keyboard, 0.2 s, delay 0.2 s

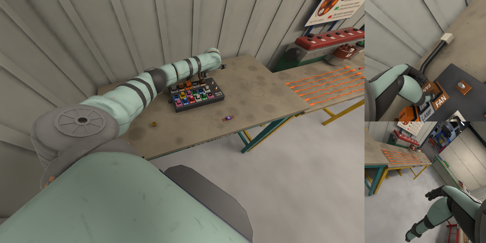R 580 198 -67, 0 100 0, 87 0 50, 81, tips 13 -10 103, 18 89 104, 3 90 105. L 107 486 628, 0 100 0, 28 0 -96, 17, tips 13 -24 104, 18 -53 105, 3 -54 105. Base. Camera 556, -3 84 54, 100 3 0

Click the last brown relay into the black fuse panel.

L> f2 x15 index 0 1 -1
